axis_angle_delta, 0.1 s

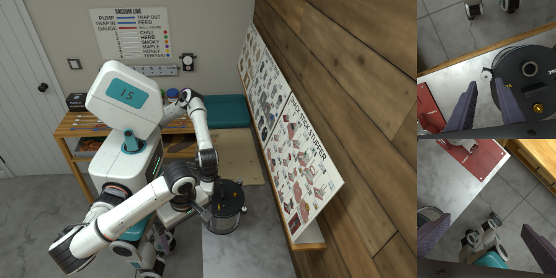R 359 -338 1294, 0 0 -100, -72 -70 0, 128. L 385 -98 1120, 0 0 -100, 0 100 0, 33. Base. Camera 481 -702 1997, -11 75 -66, 99 15 -1

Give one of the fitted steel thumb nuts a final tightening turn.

right position: 0.0 0.0 0.0
left position: 0.0 0.0 -3.2; rotation: -0.89 0.44 -0.12 0.3
base: 0.0 0.0 0.0
